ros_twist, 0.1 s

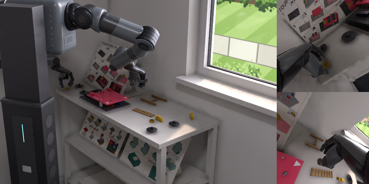R 421 -339 128, 0 0 -100, 76 -65 0, 26, tips 17 25 123, 25 68 124, 6 68 124, -13 40 67. L 543 177 32, 2 4 -100, -85 52 0, 36, tips 17 -20 124, 26 -73 124, 6 -73 124, -13 -40 67. Base. Camera -1542 -1036 849, 89 31 -34, 33 -94 0

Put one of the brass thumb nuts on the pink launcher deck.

right_twist: {linear: {x: 0.000, y: 0.000, z: 0.000}, angular: {x: 0.00, y: 0.00, z: 0.00}}
right_gripper: {position: 0.027}
right_thumb: {thumb_x: 0.000, thumb_y: 0.000, thumb_z: 0.000}
right_index: {index_x: 0.000, index_y: 0.000, index_z: 0.000}
right_middle: {middle_x: 0.000, middle_y: 0.000, middle_z: 0.000}
right_ring: {ring_x: 0.000, ring_y: 0.000, ring_z: 0.000}
left_twist: {linear: {x: 0.008, y: 0.001, z: -0.038}, angular: {x: 0.00, y: 0.00, z: 0.00}}
left_gripper: {position: 0.036}
left_thumb: {thumb_x: 0.000, thumb_y: 0.000, thumb_z: 0.000}
left_index: {index_x: 0.000, index_y: 0.000, index_z: 0.000}
left_middle: {middle_x: 0.000, middle_y: 0.000, middle_z: 0.000}
left_ring: {ring_x: 0.000, ring_y: 0.000, ring_z: 0.000}
cmd_vel: {linear: {x: 0.000, y: 0.000}, angular: {z: 0.00}}
